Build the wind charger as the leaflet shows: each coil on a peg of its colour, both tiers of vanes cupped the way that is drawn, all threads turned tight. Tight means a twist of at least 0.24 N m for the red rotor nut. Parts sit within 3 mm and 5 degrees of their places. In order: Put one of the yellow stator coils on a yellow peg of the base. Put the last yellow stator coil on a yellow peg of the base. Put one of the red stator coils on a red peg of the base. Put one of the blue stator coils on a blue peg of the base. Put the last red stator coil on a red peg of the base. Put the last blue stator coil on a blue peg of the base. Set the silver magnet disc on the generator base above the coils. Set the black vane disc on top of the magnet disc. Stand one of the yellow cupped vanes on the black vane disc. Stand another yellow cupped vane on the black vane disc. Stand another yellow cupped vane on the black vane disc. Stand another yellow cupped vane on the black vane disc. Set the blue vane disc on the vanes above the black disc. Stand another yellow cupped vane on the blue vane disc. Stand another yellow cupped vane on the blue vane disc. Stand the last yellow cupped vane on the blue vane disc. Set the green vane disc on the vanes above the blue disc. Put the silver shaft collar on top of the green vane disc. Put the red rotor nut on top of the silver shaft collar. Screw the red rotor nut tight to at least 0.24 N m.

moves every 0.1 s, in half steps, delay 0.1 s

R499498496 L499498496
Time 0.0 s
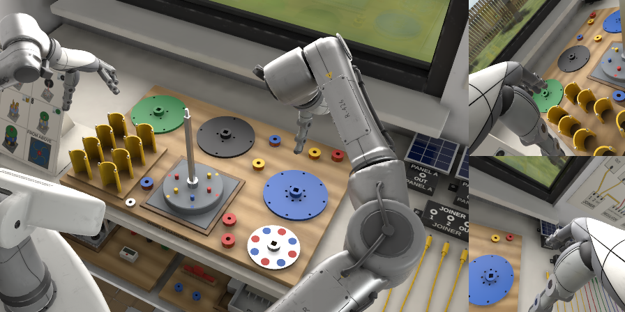C546 R541698459500600500580500560104t509490633i525612635m507613635r489613631e548658361 L414713507500600500420500441104t509510633i525388635m507387635r489387631e322698455

R499494496 L499494496
R500486496e497490503 L499486498e501486502
R501474497e499478503 L501472497e501472502
R501460497e500464504 L500460496e501460502
R499452496e498456505 L499452496e501452502
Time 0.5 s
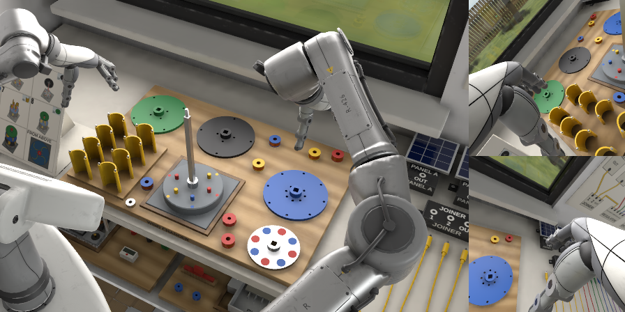C546 R542694459500600500580500560104t509490633i525612635m507613635r489613631e548656361 L414710507500600500420500441104t509510633i525388635m507387635r489387631e322696455

R499444496e495450504 L499444496e502450506
R499446496e495454504 L499446496e504452505
R499448496e497456503 L499448498e504454505
R499452496e498458505 L499452498e501454504
R499456498e498460505 L501456497e501456502
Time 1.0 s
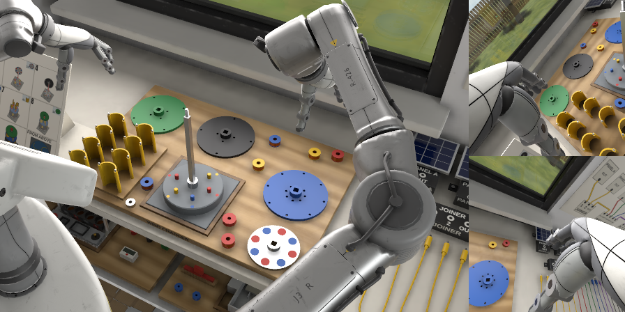C546 R541681459500600500580500560104t509490633i525612635m507613635r489613631e548644361 L414697507500600500420500441104t509510633i525388635m507387635r489387631e322684455

R500458496e498460505 L500456496e501454502
R500458496e499460503 L499456496e501456502
R500456496e497458503 L499456496e501456502
R499458496e498462505 L499458496e501460502
R499458496e498462505 L499458498e501458502
